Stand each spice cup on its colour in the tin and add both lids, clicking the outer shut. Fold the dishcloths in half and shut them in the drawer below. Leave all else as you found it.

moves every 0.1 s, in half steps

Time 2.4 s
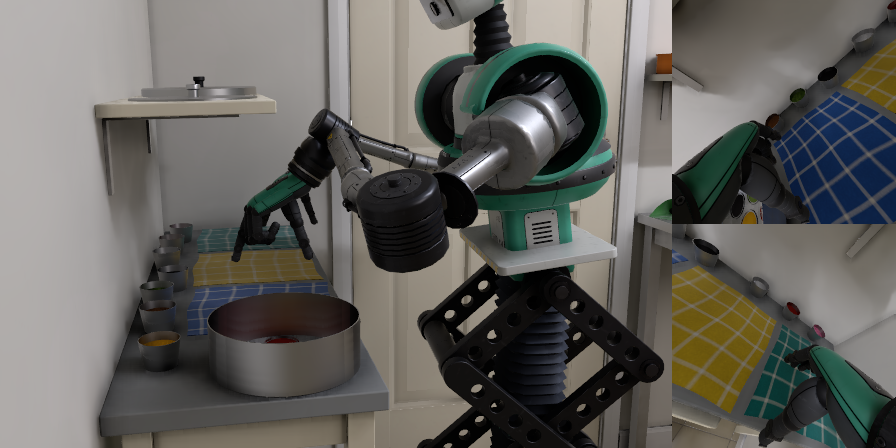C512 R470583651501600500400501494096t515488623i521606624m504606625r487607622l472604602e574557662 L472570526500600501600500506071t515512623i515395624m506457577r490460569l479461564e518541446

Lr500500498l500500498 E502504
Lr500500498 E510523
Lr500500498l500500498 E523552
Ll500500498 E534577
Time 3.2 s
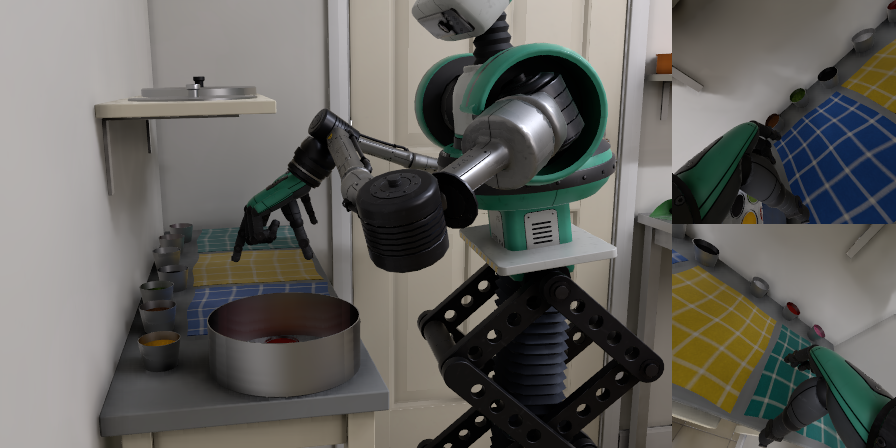C512 R470583651501600500400501494096t515488623i521606624m504606625r487607622l472604602e574557662 L472570526500600501600500506072t515512623i515395624m506456575r490460566l478461560e518541446

hold
hold
hold
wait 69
L500502500498506500500t500498501i500508502
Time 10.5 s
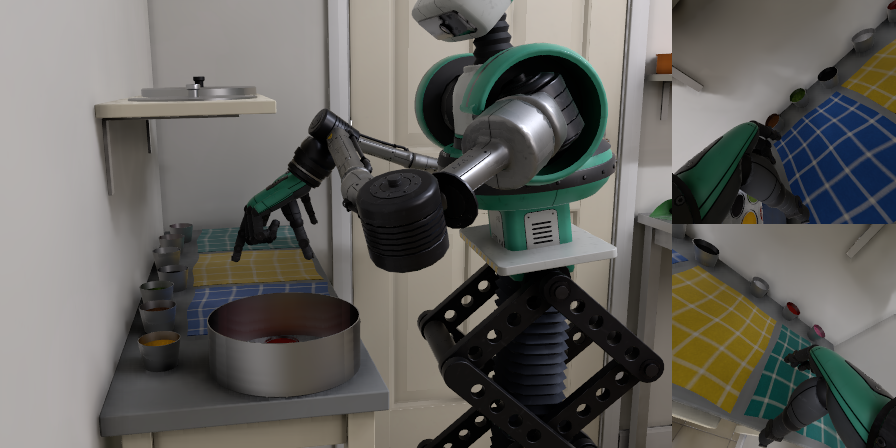C512 R470583651501600500400501494096t515488623i521606624m504606625r487607622l472604602e574557662 L472570526500600501600500506072t515512623i515395624m506456575r490460566l478461560e518541446

L498506500496514501500t500495502
L494510501493522503500
L492512500493530503500t500495501i500502500
L490512500493532503500i500502500l501500499
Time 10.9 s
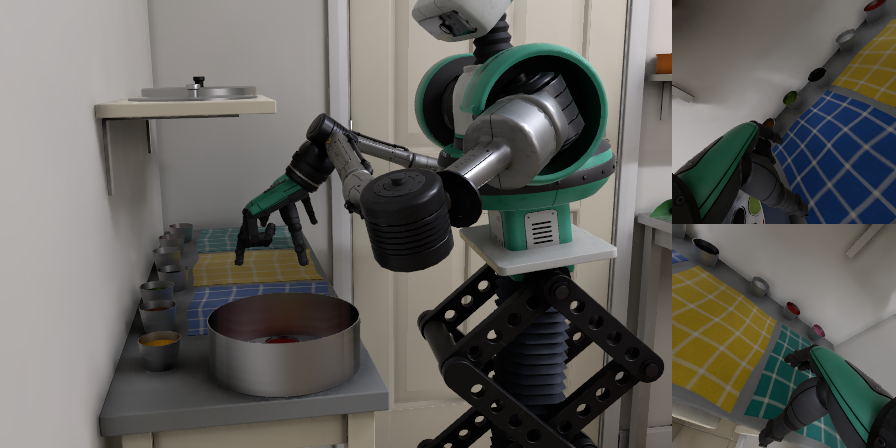C512 R470583651501600500400501494096t515488623i521606624m504606625r487607622l472604602e574557662 L471572526499600497600501491062t515507624i515403626m506456575r490460566l478461560e519540444

L490512500493532503500t500490502i500510501m500500498r500500498l501499498
L490512500491532504500t500499500i500501500m500500499r501500500l500500499
L488512499491532504500t500493501i500506501m500500499r500500499l500500499
L486512499491532502500t500502499i500494499m500500501r500500501l500500501
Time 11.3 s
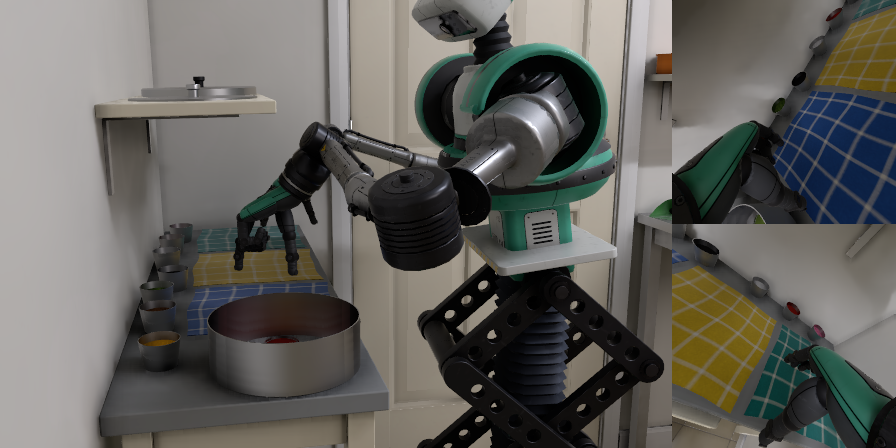C512 R470583651501600500400501494096t515488623i521606624m504606625r487607622l472604602e574557662 L469574526495600492596502471055t515502625i515407626m506456573r491460565l479461559e521539442

L485510501493532503500
L485510501493532503500
L486510499493532504500
L484508498493532504500
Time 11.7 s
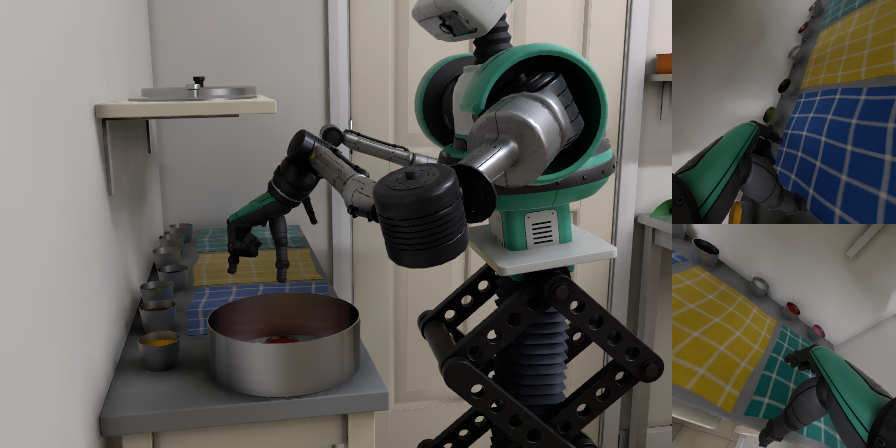C512 R470583651501600500400501494096t515488623i521606624m504606625r487607622l472604602e574557662 L465577526490599487585501447058t515503625i515403625m506456574r490460566l479461560e523538440

L484508498493532503500
L482508496495534503500
L481508492497534505500e510486486
L481506485497532505500
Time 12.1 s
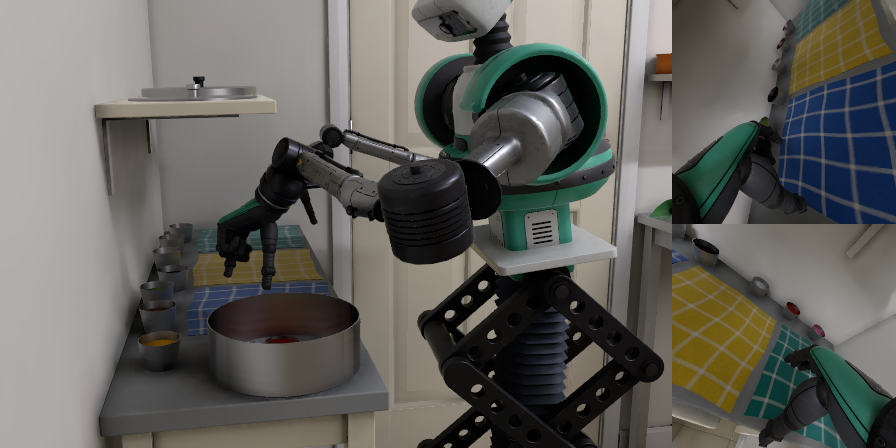C512 R470583651501600500400501494096t515488623i521606624m504606625r487607622l472604602e574557662 L461579525484598486569501428058t515503625i515403625m506456574r490460566l479461560e524536438

L480506481497532505500
L479506477497532503500
L478508472497534503500
L476506470497534505500
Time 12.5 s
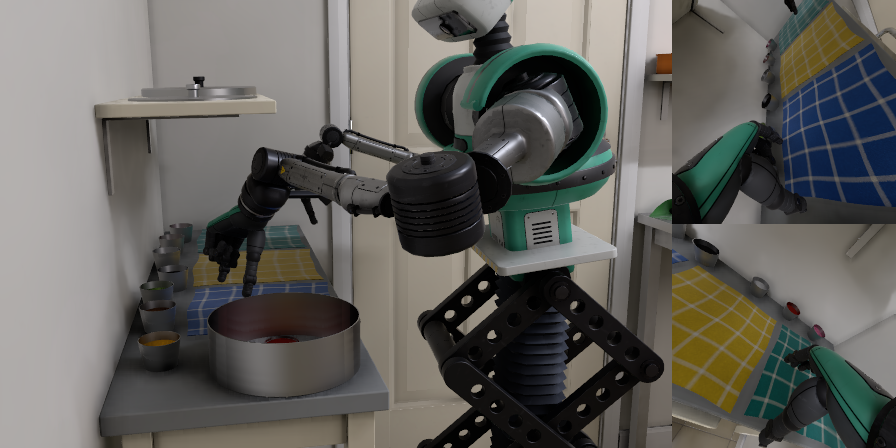C512 R470583651501600500400501494096t515488623i521606624m504606625r487607622l472604602e574557662 L456580520478597488550501414058t515503625i515403625m506456574r490460566l479461560e526534435

L475506467497532505500
L473506467497532505500
L473506467497532503500
L476504470497528503500
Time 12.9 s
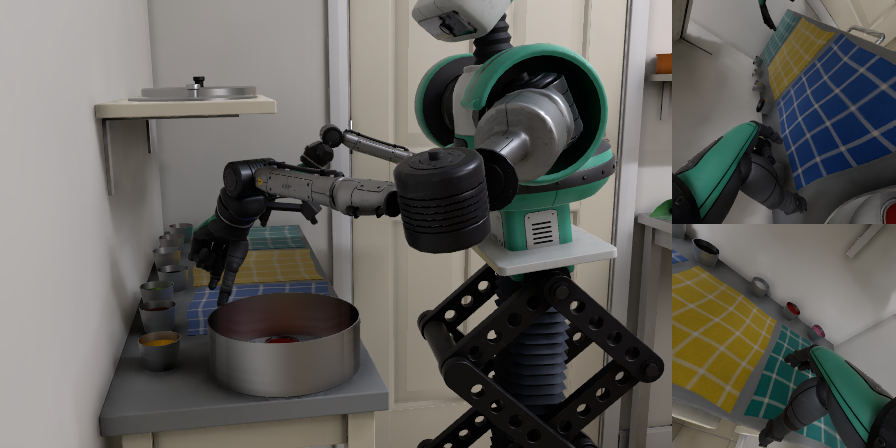C512 R470583651501600500400501494096t515488623i521606624m504606625r487607622l472604602e574557662 L451581514472596491531500405058t515503625i515403625m506456574r490460566l479461560e527533434

L483500477499520504500
L492500490500510502500
L497500497
L500500500
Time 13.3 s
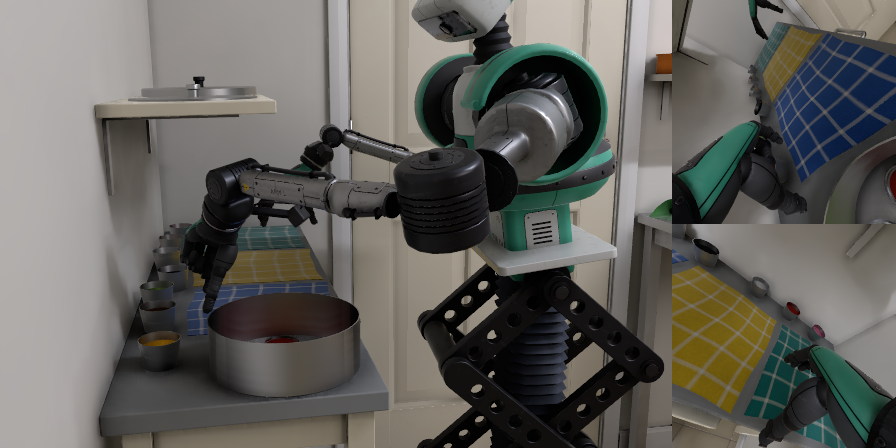C512 R470583651501600500400501494096t515488623i521606624m504606625r487607622l472604602e574557662 L448581511470595494520500402058t515503625i515403625m506456574r490460566l479461560e527533434

hold
hold
hold
L493498488
L486496472500500498500
